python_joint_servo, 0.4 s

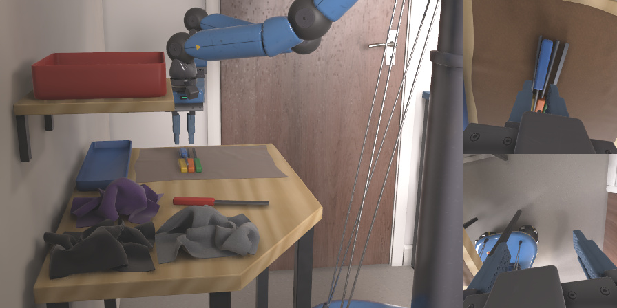R joints 22 17 87 0 -104 -22, 508 -387 106, 0 0 -100, 0 -100 0, 94. L joints -29 37 46 0 -83 -60, 569 -57 55, 1 0 -100, -100 -1 -1, 24. Torso joints 778. Base. Camera 638 1354 402, -13 -96 -27, -99 13 0
right.servo_j([0.380, 0.303, 1.519, 0.000, -1.822, -0.380])
right.gripper.move(0.094)
left.servo_j([-0.508, 0.645, 0.803, -0.001, -1.443, -1.048])
left.gripper.move(0.024)
torso.move(0.778)
base.move(0.000, 0.000, 0.000)

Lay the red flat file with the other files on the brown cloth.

left.servo_j([-0.417, 0.519, 1.078, 0.001, -1.597, -0.911])
left.gripper.move(0.030)
